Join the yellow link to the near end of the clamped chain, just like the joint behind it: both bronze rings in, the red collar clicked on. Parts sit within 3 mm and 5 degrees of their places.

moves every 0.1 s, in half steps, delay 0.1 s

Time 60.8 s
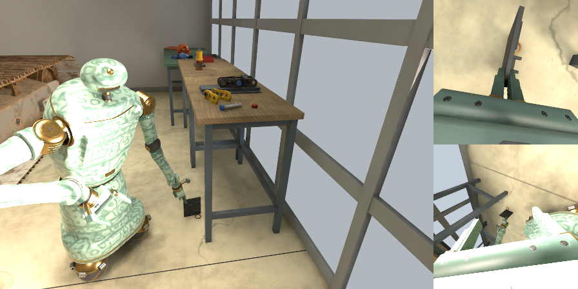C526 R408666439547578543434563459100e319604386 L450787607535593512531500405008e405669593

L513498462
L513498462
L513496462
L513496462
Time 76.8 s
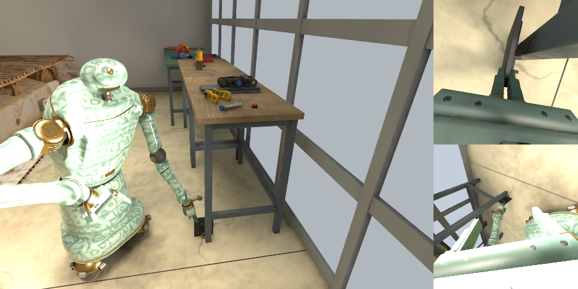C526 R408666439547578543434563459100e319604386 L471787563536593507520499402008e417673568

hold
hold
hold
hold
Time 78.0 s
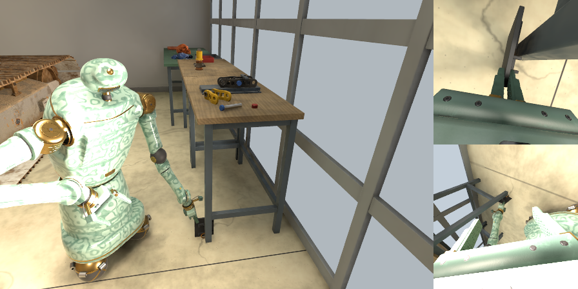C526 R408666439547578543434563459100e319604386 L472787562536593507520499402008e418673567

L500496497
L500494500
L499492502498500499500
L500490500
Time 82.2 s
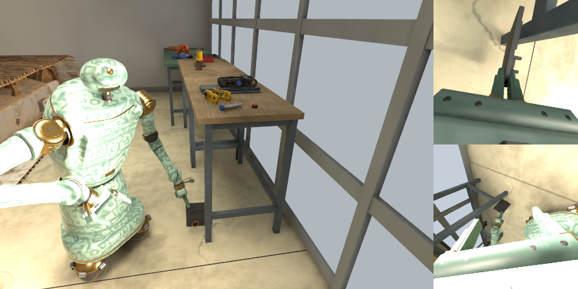C526 R408666439547577543434563459100e319604386 L457762568540586468509462408008e399658611

L476462492490508497500
L474460488487510498500
L471460489488510499500
L469456488488512499500
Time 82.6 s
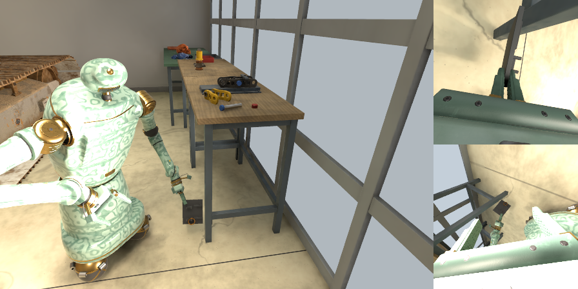C526 R408666439547577543434563459100e319604386 L453756566539583460504456410008e398653617

L466456482491514499500
L465456480491514499500
L465456480491514499500
L465456480493514500500
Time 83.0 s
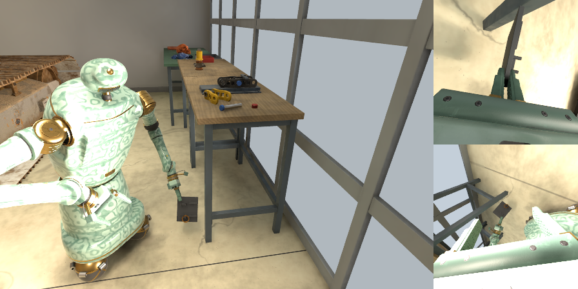C526 R408666439547577543434563459100e319604386 L445745562534580450494449414008e398645625

L467458481493514500500
L471462482493512500500
L475468484493510500500
L478470486493508500500
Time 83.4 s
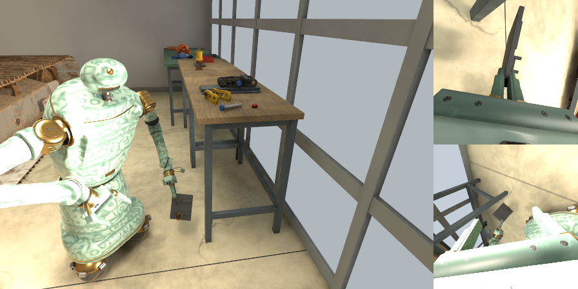C526 R408666439547577543434563459100e319604386 L438737558528578444487445417008e398639629

L481474489494508498500
L483478490496508499500
L486482492496506499500
L489484495
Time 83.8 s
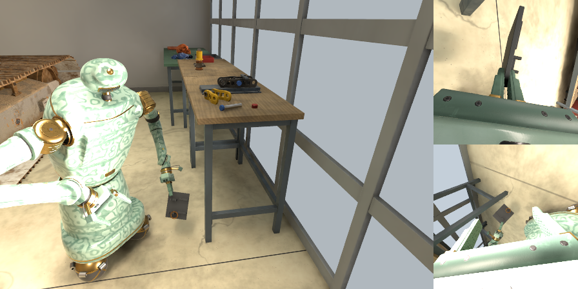C526 R408666439547577543434563459100e319604386 L434733555525576440483443420008e399637630

L494490498498502499500
hold
hold
hold
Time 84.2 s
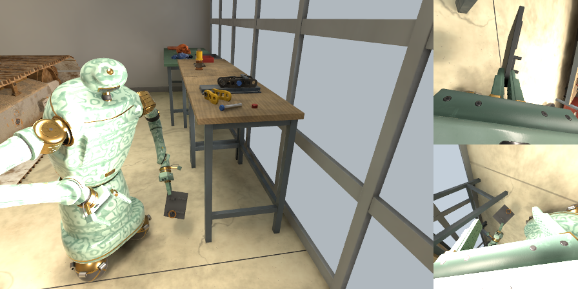C526 R408666439547578543434563459100e319604386 L433731555524576439481442421008e399636631

hold
R500494500 L500494500
R500486500e496492502 L501486498e503490502
R499478502e495486504 L501478498e500484503
R496472502e494482505 L501472498497500498500e498478503
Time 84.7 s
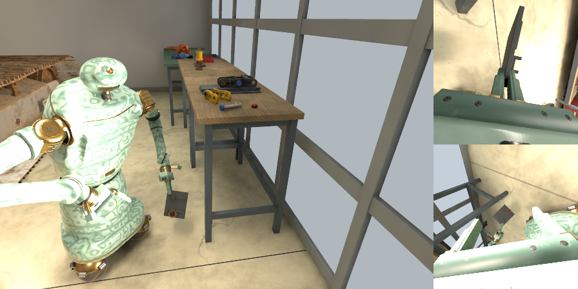C526 R408663439547577542434563459100e318602386 L433729554524576439481442421008e399634631

R499468502e494478505 L498466499e494474505
R500460500498500499500e492472507 L500458500e495466506
R500452500e491468509 L500452500e494462508
R497446500e491464509 L500446500e493458510
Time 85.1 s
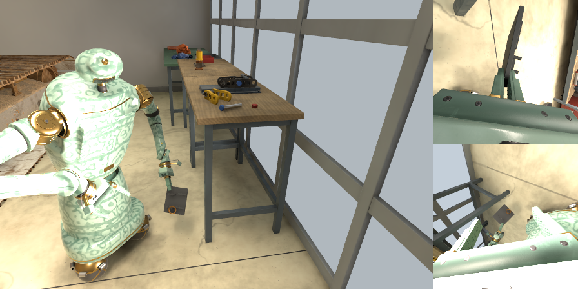C526 R407655439547578542434563458100e317596388 L433721554524575439481442421008e398627632

R499444502e491464509 L500442500e490456510
R500448500e491466509 L500446500e493458510
R500454500e493468510 L500452500e495462506
R499454502e493466510 L500454500e495462506
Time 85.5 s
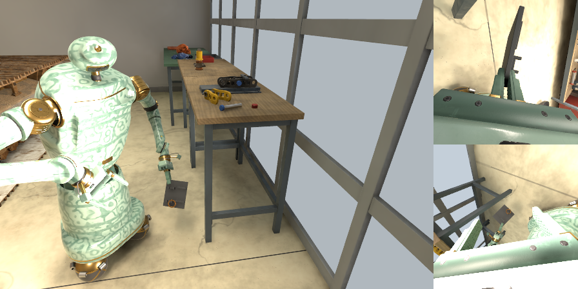C526 R407644439547578542434563458100e316589389 L433710554524575439481442421008e397619634

R500454500e493464510 L500452500e495462506
R500454500e493464510 L500452500e495462506
R498454499e493466510 L500452500e495462506
R499452502e493466510 L498452499e495462506
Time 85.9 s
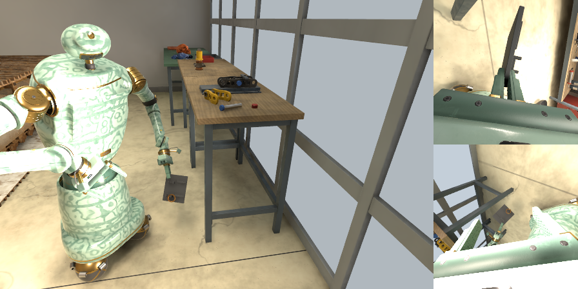C526 R407634439547577542434563458100e314582391 L433700554524575439481442421008e396610635

R499456502e494466508 L498454499e496462505
R500456500e494464508 L500454500e496462505
R500456500501500498500e494466508 L500454500e496462505
R499458502e494466508 L500456500498500499500e496462505
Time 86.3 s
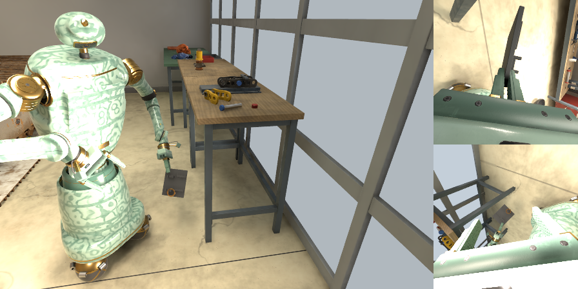C526 R407625439547577542434563459100e313574393 L433691554524575439481442421008e395602636

R498460499e496466509 L500458500e498462503
R500456500e497464508 L500454500e496460505
R500456500e497466508 L500454500e496460505
R499458502e497466508 L497456500e495462504
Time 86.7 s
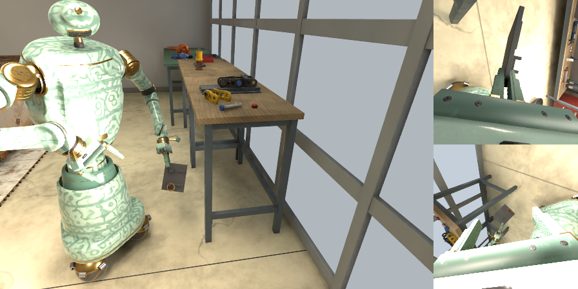C526 R407616439548577542435563459100e313567395 L433682554524575439481442421008e394594637

R497460500e497466508 L500458500e496462502
R498456499e499466509 L500456500e498462503
R500456500e499466509 L500456500e498462503
R500458500e500466507 L497456500e496460505
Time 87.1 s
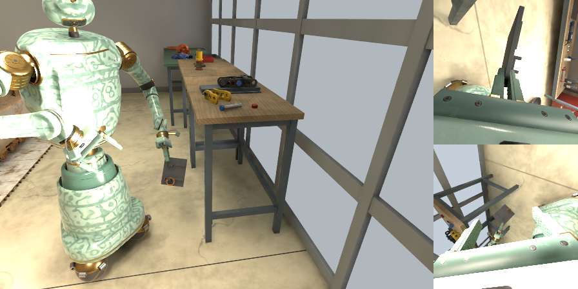C526 R407608439548577542435563459100e312562396 L433674554524575439481442421008e394589637

R499460502e500466507 L497458500e498462503
R499462502e500466507 L500458500e497464500
R500462500e500466507 L500458500e497462500
R500456500e500464507 L500454500e498460503
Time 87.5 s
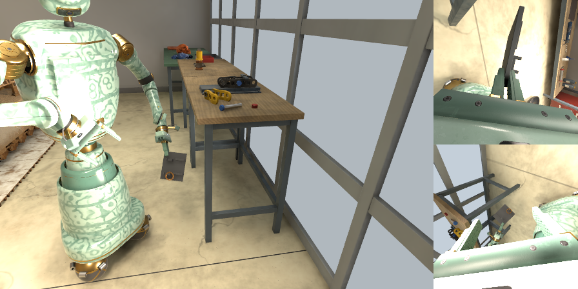C526 R407599439548577542434563459100e312553398 L433665554524575439481442421008e393579638

R498456499e500464507 L500456500e498460503
R497460500e500464507 L498458499e497462500
R500460500e500464507 L497458500e496460502
R500460500499500502500e501464508 L499458502499500502500e497460500
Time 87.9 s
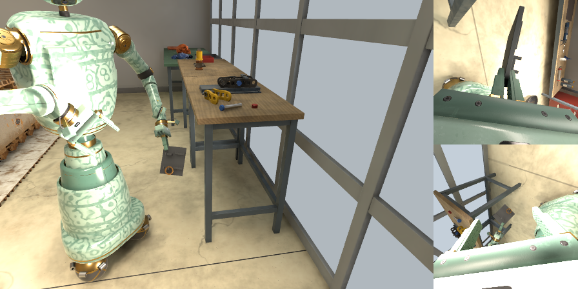C526 R407590439548577542434563459100e311545400 L433656554525575439481442421008e393570638

R500456500e500462507 L500454500e499458502
R500456500e500462507 L500454500e499458502
R499460502502500501500e500464507 L500458500e497460500
R499466502e499466509 L500464500e500462497
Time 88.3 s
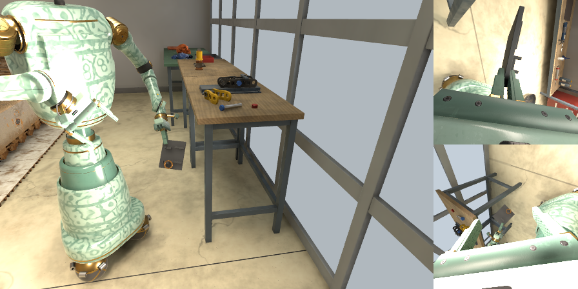C526 R408582439547578542434562458100e311539401 L433648555524575439481442421008e393564638

R498474499e497472508 L497472500e500468497
R500482500e499482504 L497480500e498480499
R500492500e499494502 L500488500e499490502
Le499496502
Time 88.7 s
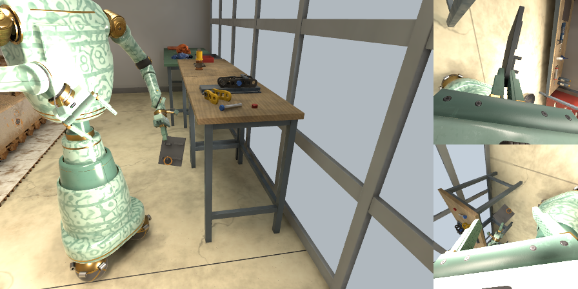C526 R408578439547578543434562459100e311533403 L433643555524575439482442421008e392557637

hold
hold
R500496497500502497460 L498488493500502500500
R501494491500504497460 L497480488
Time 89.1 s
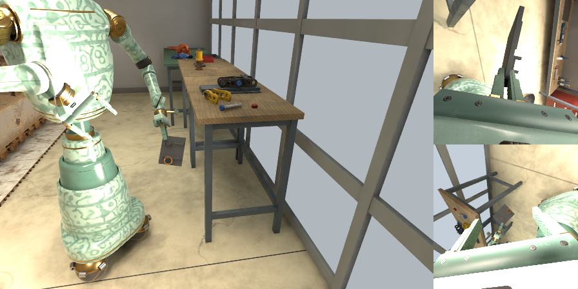C526 R408578439547578543434563459100e311533403 L433643555524576439481442421008e392557637

R502494487500506497465 L495470479498504499500
R505494484499508494500 L493464473
R505492479498510493500 L493456465497506498500
R505490476498510493500 L492448457496508499500
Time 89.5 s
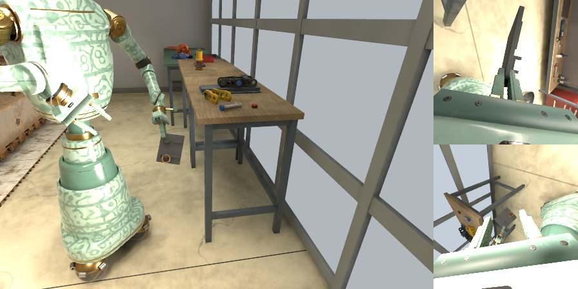C526 R409577435552576539434565462053e309532402 L431636549522576438479442422008e392558637

R506490472498512493500 L490438449497508500500
R508490469499514492500 L490432443497508500500
R508490466498516489500 L488426435496510499500
R507490463497516490500 L487424429496510499500
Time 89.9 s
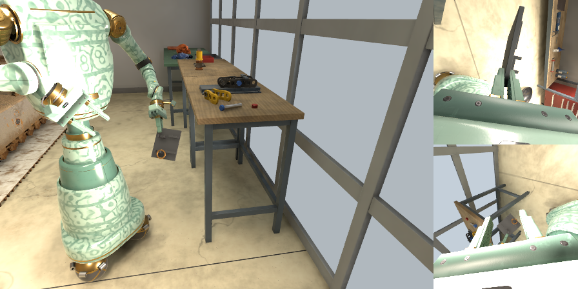C526 R410575429560573532434568468053e306531402 L429623537517575436474441424008e394560635

R507488463497516490500 L489424427496510499500
R509488464498516489500 L490424426496512499500
R508488466498518489500 L492424423496512499500
R507488463497518490500 L490426421496510499500
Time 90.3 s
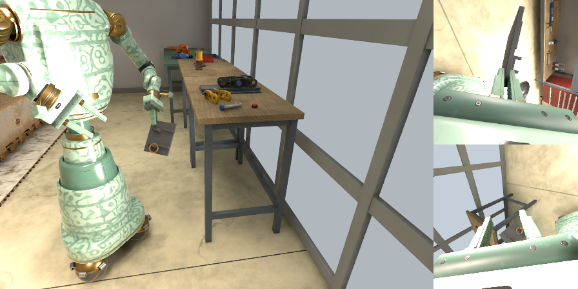C526 R412573421569569523436573474053e303530403 L427607521512575435469440426008e400565625

R506488465497516490500 L492428420496510499500
R506490468497514490500 L493430418496512499500
R507490470497512490500 L494432416494512501500
R506490475498512493500 L497434416494510501500
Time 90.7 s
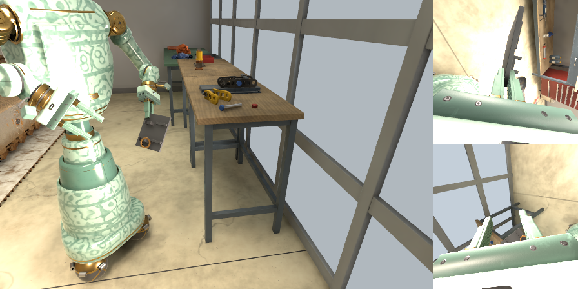C526 R413571415575565515438576479053e301529403 L426595506507574433464439429008e407570613

R503492480498510493500 L497436416496510499500
R502494484499508494500 L498436414496510499500
R502496487498506496500 L499438413497510500500
R503496490500504497500 L499442413497510500500
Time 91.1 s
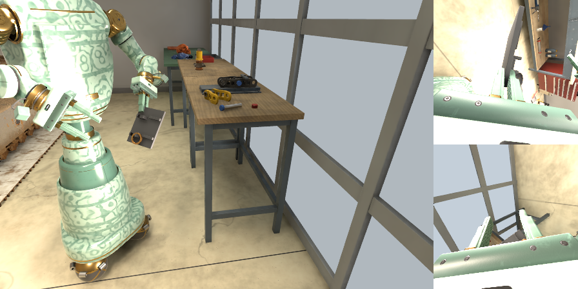C526 R414569410578562509440578482053e300529403 L426581485501573432459438433008e419570587

L499444413496510499500
L499444413496510499500e519478405
L501448417496510499500
L503454421496508499500
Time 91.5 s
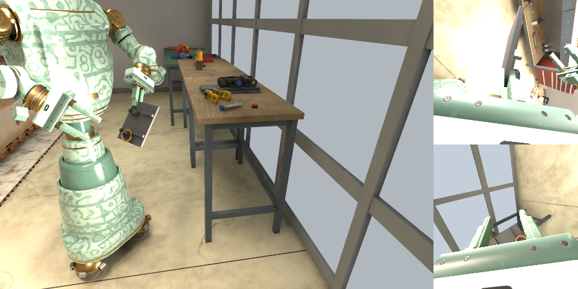C526 R414569409579561508441579483053e299530403 L426570466495573431454437437008e425564567

L502460430496508502500
L502464440497506500500
L502470450496504499500
L502476460496504499500
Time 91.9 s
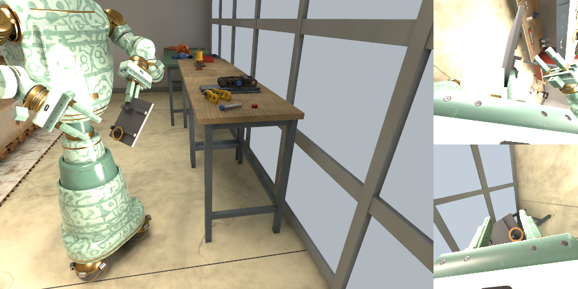C526 R414569409579561508441579483053e299529403 L427563453491572431451436440008e426558553

L502480470
L501484478497502500500
L501490488
hold
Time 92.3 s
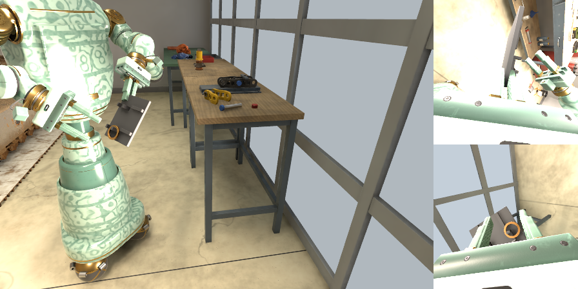C526 R414569409579561508441579483053e299530403 L427560447490571430450436442008e427554548

hold
hold
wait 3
L499498504
hold
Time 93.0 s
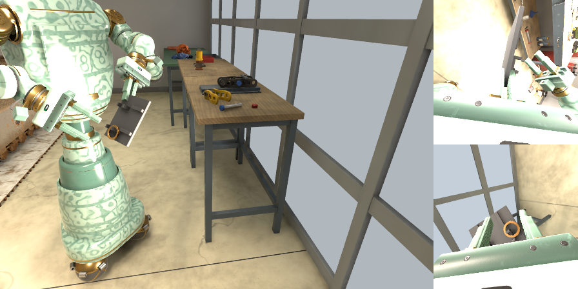C526 R414569409579561508441579483053e299529403 L427560447490571430450436442008e427555549

hold
hold
B501501501
B502504505
B505508511
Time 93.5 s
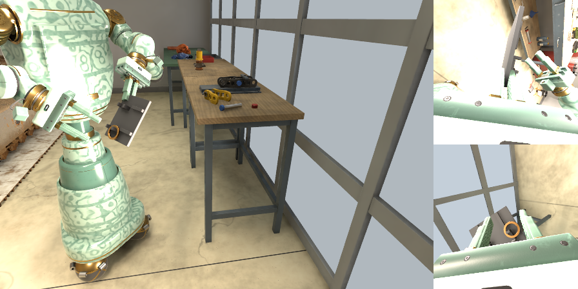C526 R415569409579561509441579483053e301529403 L428560448490571430450436441008e427555550

B508513517
B511517522
B514521527
B516525533
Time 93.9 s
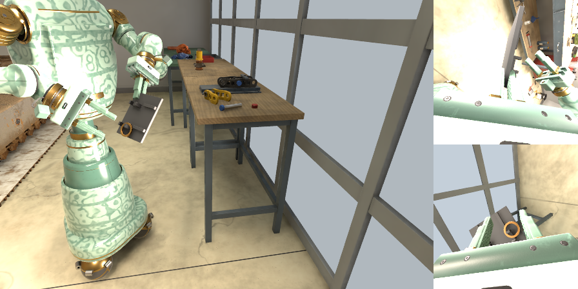C526 R428569417578561513442579479053e316529405 L438561457494571430454436439008e433555559

B518530538
B520533542
B521536546
B523539550
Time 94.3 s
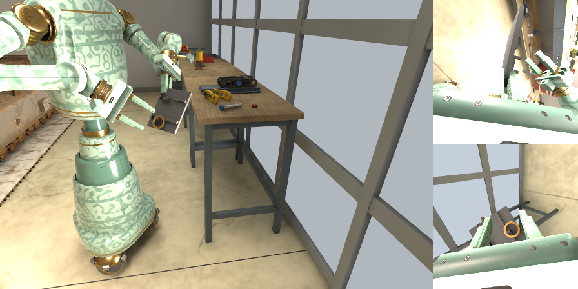C526 R454569437576561522445579473053e346529412 L460561477502571430461436434008e443555579

B524542553
L500496503 B526543555
B527545558
B527547559
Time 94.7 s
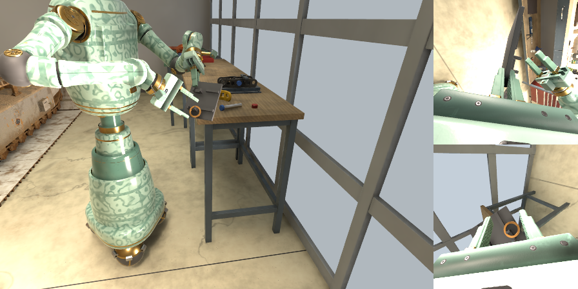C526 R485569468572561533450579464053e384529427 L485560508513571431472436429008e453555608

B527548560
B527548560
B528547561
B528547560
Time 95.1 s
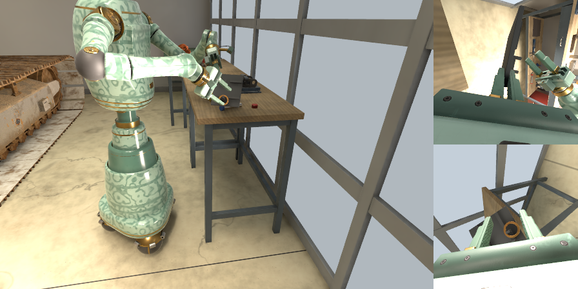C526 R511569503566561544456579457053e412530444 L505560543524571434484436425008e457555632

B527546559
B526544556
B525542554
B523540551
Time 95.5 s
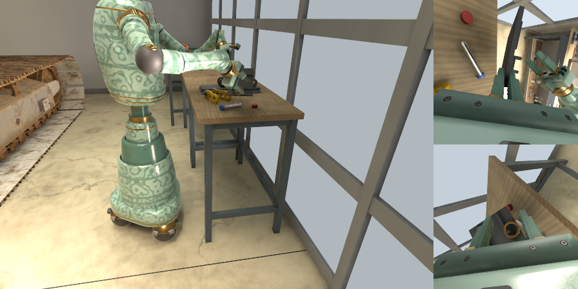C526 R535569552556561556465579449053e453530478 L521560590536571439498436423008e457555671

B522538548
B521535544
B519531540
B516527535
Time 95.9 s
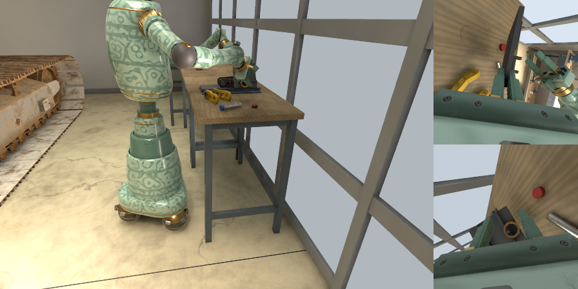C526 R546569585548561562471579445053e470530498 L527560621543571444508436424008e453555690

B514523530
B512519525
B510515519
B507511513
